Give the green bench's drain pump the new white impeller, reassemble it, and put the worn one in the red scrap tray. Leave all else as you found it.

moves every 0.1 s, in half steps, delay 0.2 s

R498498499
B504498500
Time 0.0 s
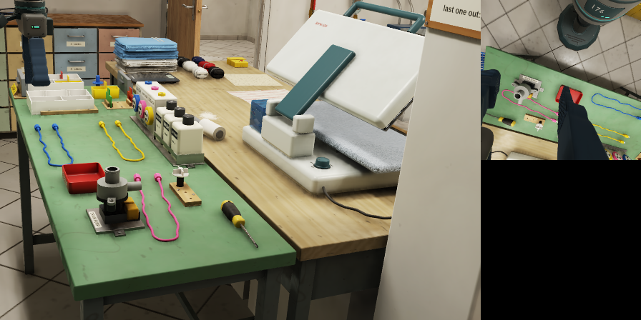C521 R391589581499600500452500588090e309483556

B513491500
B524483500
B535476500
R503500497 B544470500
B549467501
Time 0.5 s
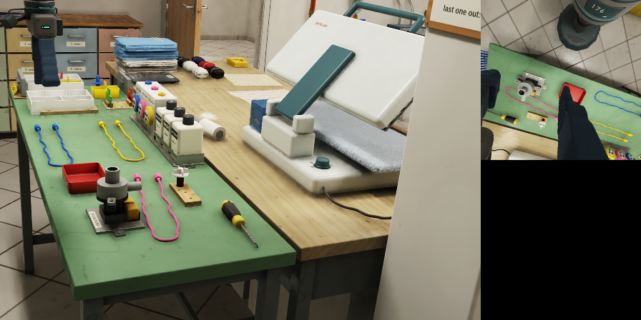C521 R402589580500600500452500588090e320483555

B550466501
B547468500
B541472500
B531478500
B520486500
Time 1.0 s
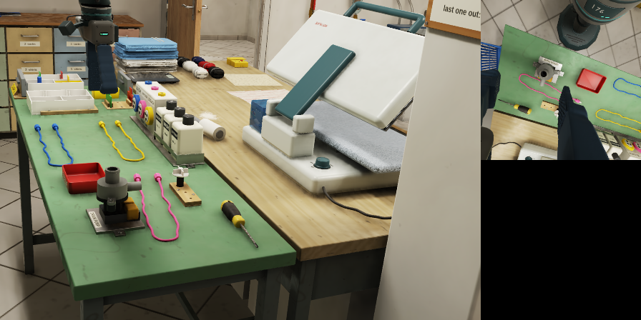C521 R433589576499600500452499588090e350483552

hold
hold
hold
hold
hold
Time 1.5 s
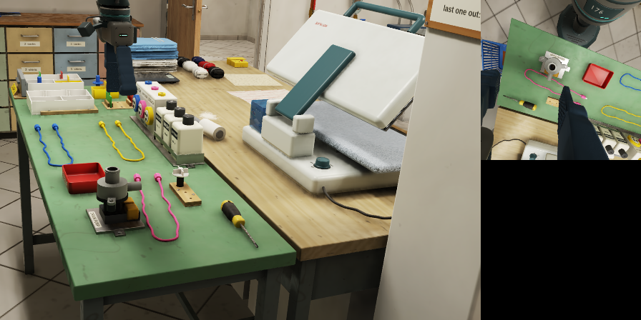C521 R438588576500600500452500588090e355483551

hold
hold
R500500500500502500464
R515512501500512500500
R535526503500524500500
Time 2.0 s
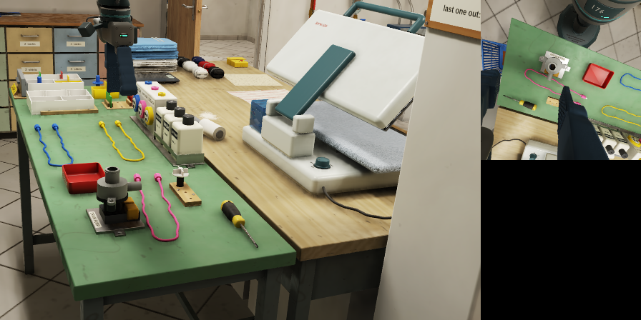C521 R438589576499600500453500588090e356483551

R565548507500542500500
R588564509501558498500
R598574510501566498500
R601576509501566498500
R601576509499566497500
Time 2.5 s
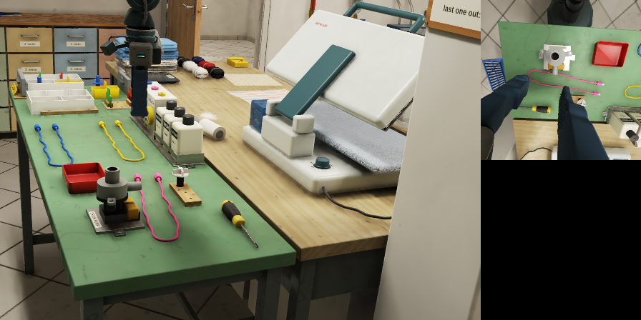C521 R457603578499600500492500600054e377491556

R600574511499568497500
R600574511501568496500
R600574511501568496500
R600574511499568496500
R602576511499568496500
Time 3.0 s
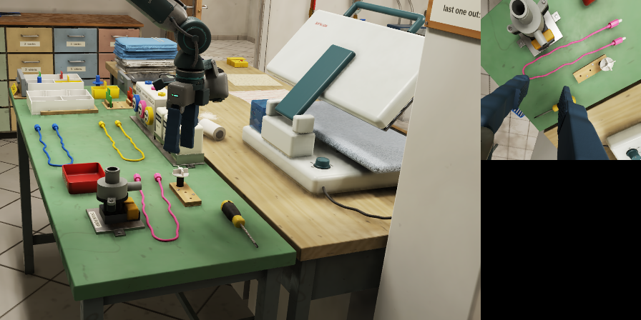C521 R484624581498600500552501585054e404511561

R600574511501566496500
R596570509501564496500
R574554506499550496500
R549536506499534497500
R522514503501516496500
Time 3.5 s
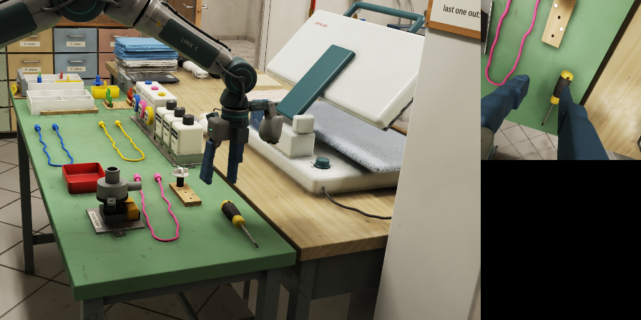C521 R509644583499600500590501544054e424539564

R506502502501506496500
hold
hold
hold
hold
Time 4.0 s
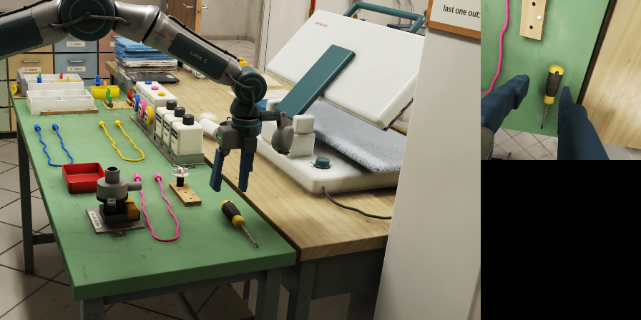C521 R512646584500600500593500536054e426543564

hold
R496494501
hold
R495494503
hold
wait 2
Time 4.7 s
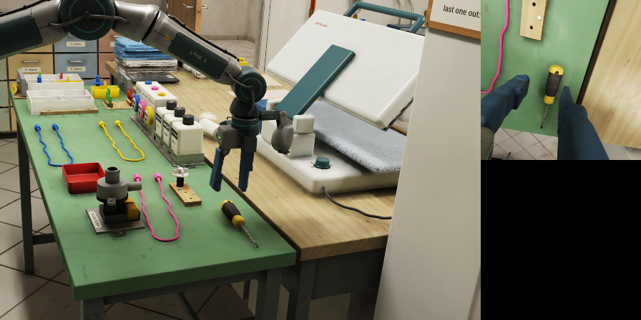C521 R512645584500600500593499536054e425543564

R497506503500498500500
R496520505499496502500
R496538505
R497552503
R496554501
R496548499
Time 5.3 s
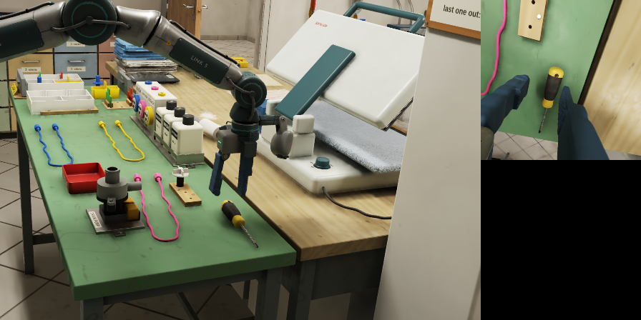C521 R512652585499600500593501538054e427548565

R494532498
R494518498
hold
hold
hold
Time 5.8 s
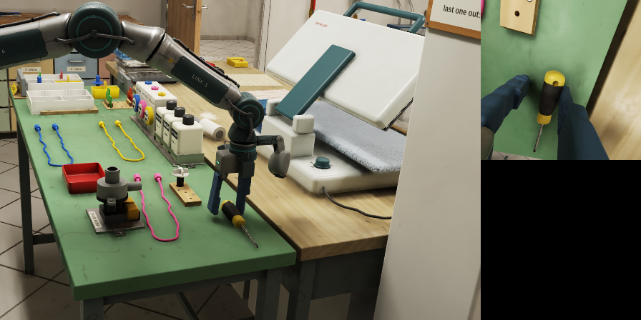C521 R511662585499600500593501538054e429552565

R496496501500500500460
R496496501500500500460
R497498501501500498460
R497498501501500498460
hold
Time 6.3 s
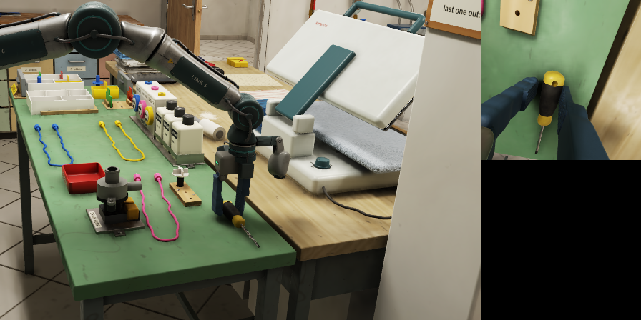C521 R511662585500600500593500538032e428552565

hold
hold
hold
R497478501502500501500
R496456501506500502500
R491432501518500508500
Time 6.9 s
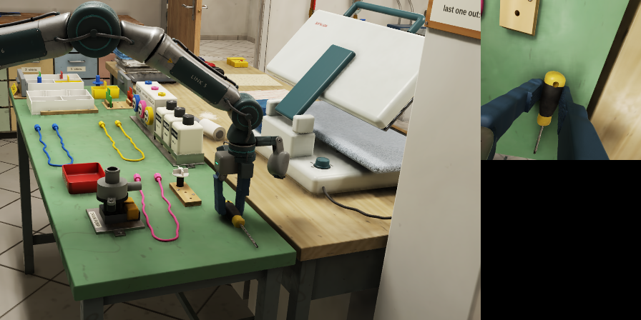C521 R511661585500600501593500538031e428551565

R482418502535500516500
R473406499550500519500
R461400497561498521500
R446400492568498523500
R432408488573498523500
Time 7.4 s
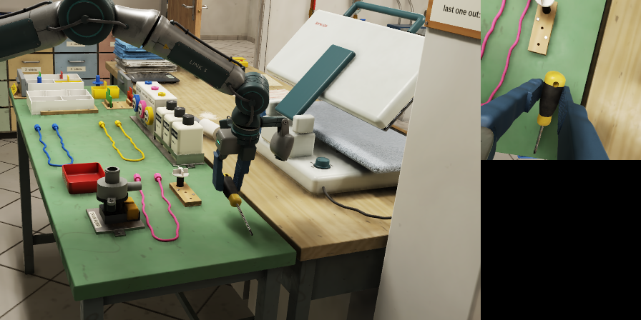C521 R506640585487593534593499538031e427542553

R421418484577502522500
R412428479581506523500
R407444475587514523500
R407456470590522522500
R410474467587534523500
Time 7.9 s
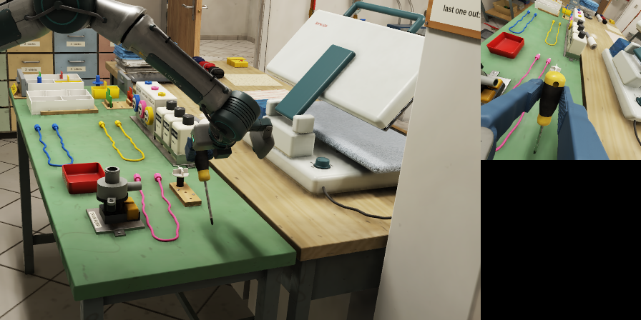C521 R486620580476545586595493530031e423536533

R420490467579538523500
R446512478557530517500
R474524489533518509500
R491520497
R495512496497502501500
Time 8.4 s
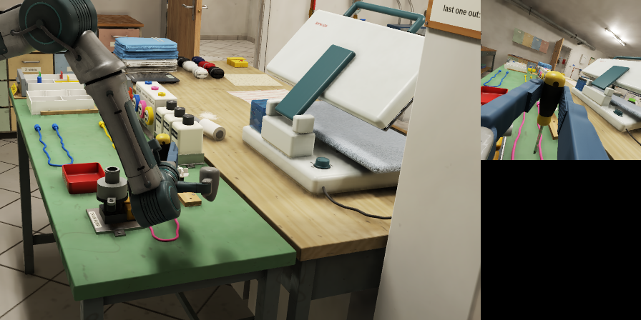C521 R470620573500487599600500499031e425545520

R496508488480500502500
R495510477464500500500
R497518465445500500500
R496524461436500502500
R495526458432500502500
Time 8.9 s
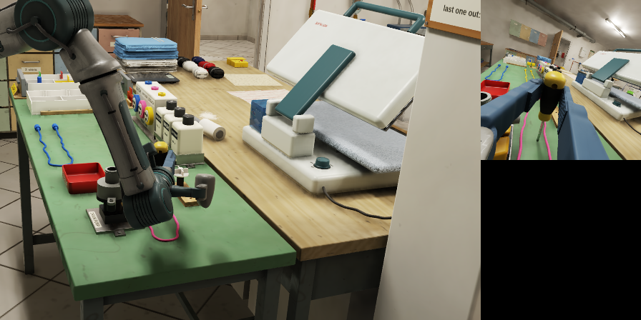C521 R470623568501508600600500499032e420537518

R495528458430500502500
R495524471430500502500
R497518484430500502500
R497510490430500502500
R497506490432500500500
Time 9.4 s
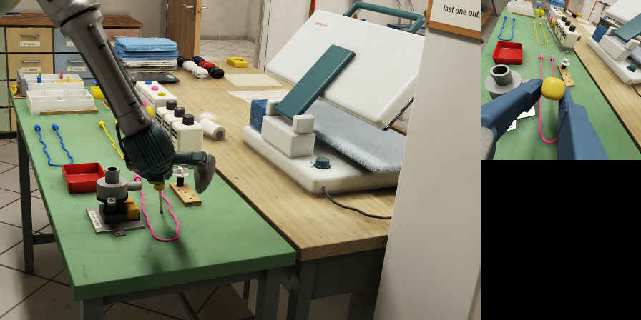C521 R470629559501562578600501498031e408516524

R498502493445500500500
R497498495460500501500
R497488497477500501500
R496472499489506502500
R494448498489522509500
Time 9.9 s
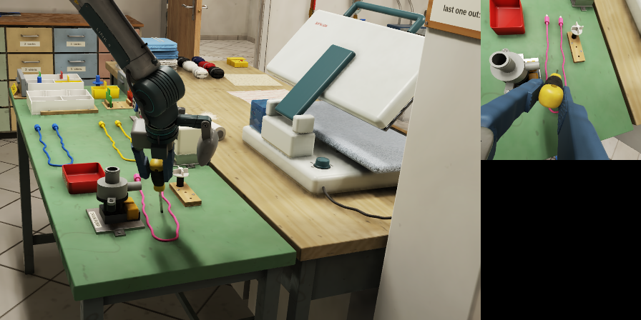C521 R470629558500589546600501498031e400506536

R489426496483540518500
R477406494475558523500
R463398492468570525500
R443404487467576523500
R425416483468578519500
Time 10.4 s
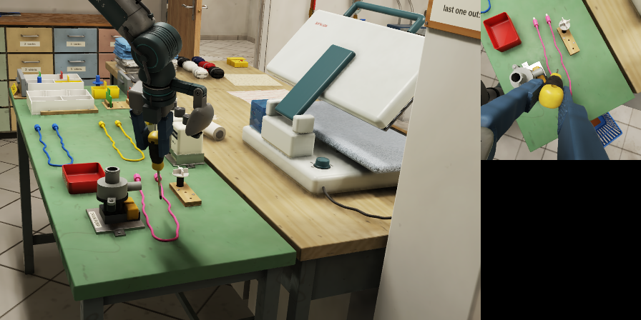C521 R466610556501596528590511457031e385494542

R408438479468578514500
R401460479469574511500
R419486483475560506500
R445504488484540503500
R472510495490520503500
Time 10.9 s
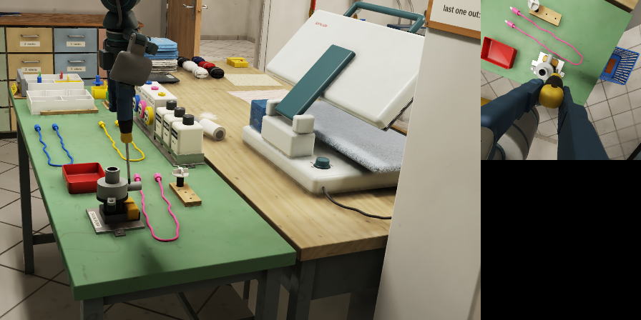C521 R445596551502600500543499410031e361484546

hold
hold
hold
hold
hold
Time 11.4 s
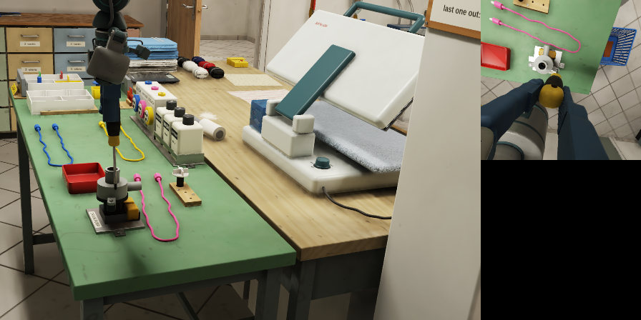C521 R442598550500600495535496406031e360483547

hold
R494504498
R492510497
R491518497499500502500
R490522499499500504500
R492522499
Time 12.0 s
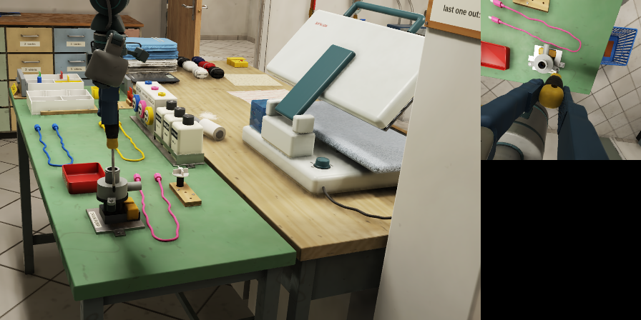C521 R440600549499600495535496406031e361484547

R494516500
R496510501
R496506499500492500500
R503504499499452502500
R507504498499406502500
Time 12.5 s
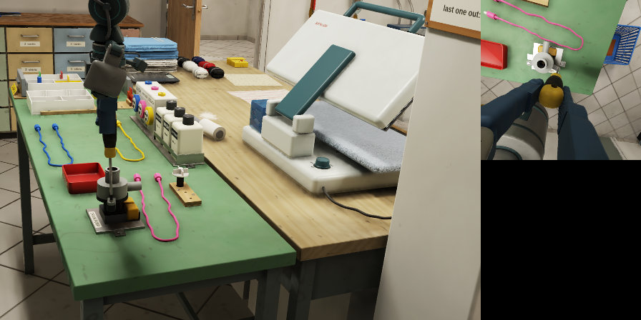C521 R440604549499600495537496407031e362484547

R510504501499384502500
R509504505500380500500
R508504507500378500500
R505504510500378500500
R502504511499378502500
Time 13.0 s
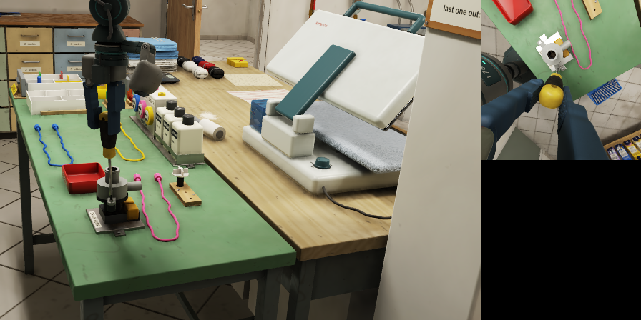C521 R443604550503600496598496480031e363484547

R502504513499378502500
R497504514499380502500
R496504513499380502500
R491504514499378502500
R489504513499378502500
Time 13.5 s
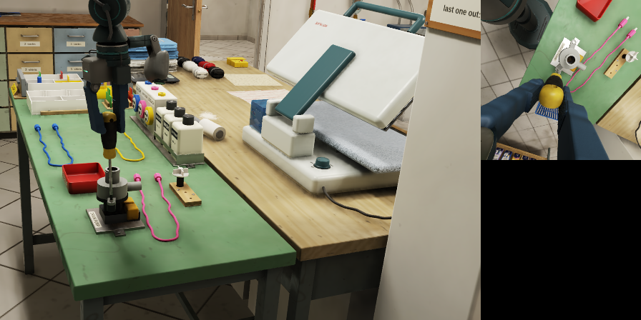C521 R444604553506600501562496578031e363484547

R488504511499378502500
R484504509499380502500
R483504507499380502500
R482504504499378502500
R483504501499378502500
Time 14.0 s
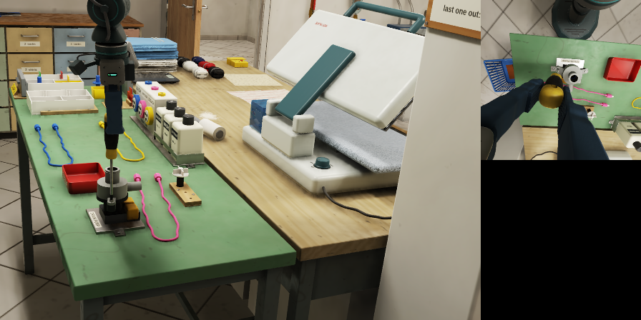C521 R442604556503600505457496590031e362484547

R482504498499378502500
R483504494497378501500
R485504493497380501500
R489504490497380501500
R489504488497378501500
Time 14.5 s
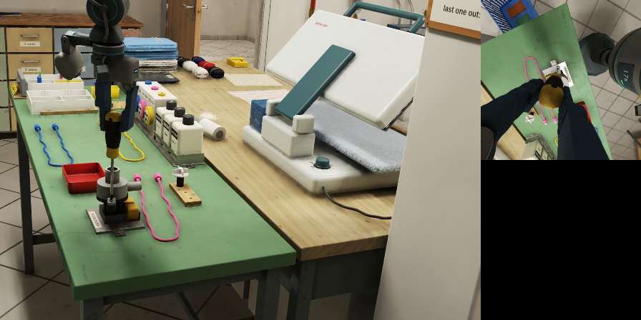C521 R439604555497600504400497501031e362484547

R492504487499378502500
R496504486497378501500
R500504487497378501500
R501504490497388501500
R500504494499428502500
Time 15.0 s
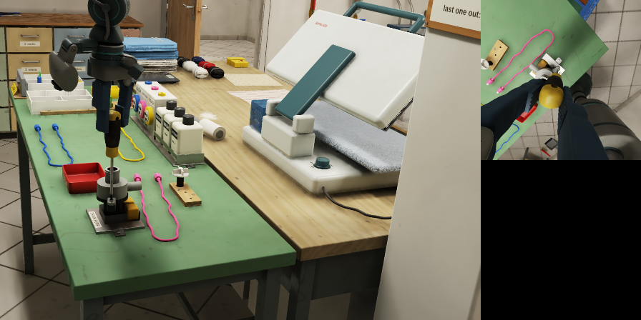C521 R438604551496600499455497411031e363484547

R497504497
R494504498500496500500
R494504500
R496504501
R497502501
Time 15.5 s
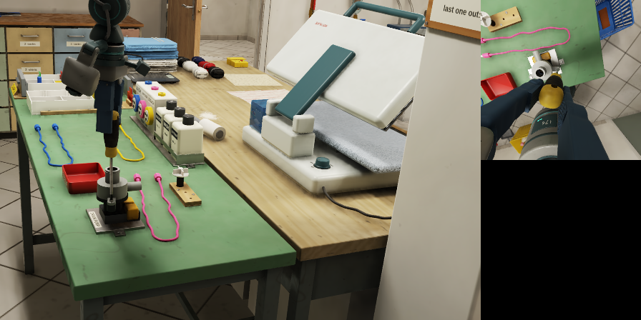C521 R438604550497600497485497401031e362484547

R496494501
R496486501499508502500
R492484504500548500500
R492490510500594500500
R493496515500616500500
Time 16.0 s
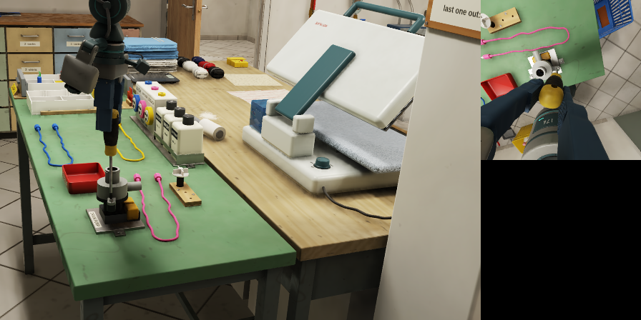C521 R438602551496600497471496405031e362484547

R497498514502618501500
R502498513502618501500
R504498514502620501500
R504498512500620500500
R507496511501620498500
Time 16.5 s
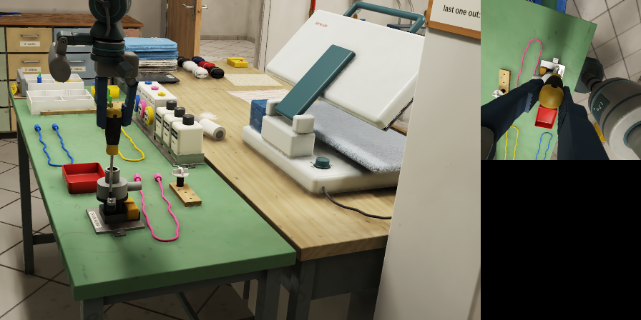C521 R438602554495600503402496482031e362484547

R508496507501620498500
R509496503500620500500
R511498499500620500500
R511498499501620498500
R510498497501620498500
